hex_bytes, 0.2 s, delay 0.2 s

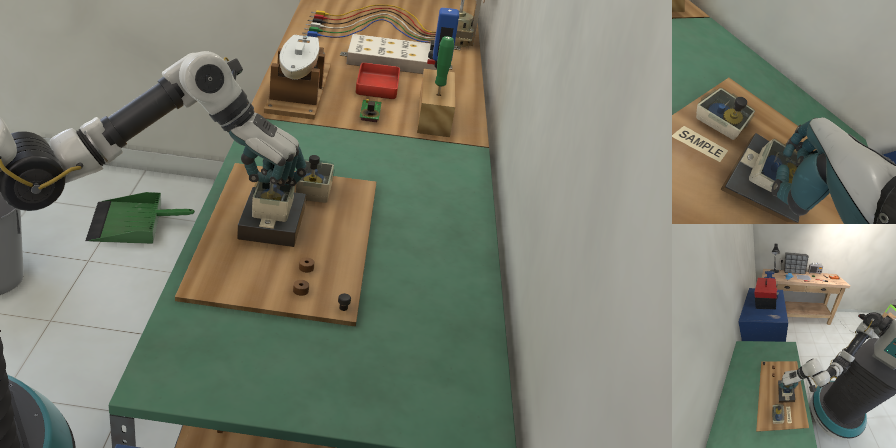R -38 716 1213, 5 100 2, 99 -5 -14, 4, tips 18 33 105, 18 61 107, 6 45 62, -10 43 56, -22 42 50. Base. Camera 791, 5 54 84, 100 -9 0

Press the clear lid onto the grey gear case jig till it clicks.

8098157B28097FD800FFF800800800800800800800800800800800800800800800800800800
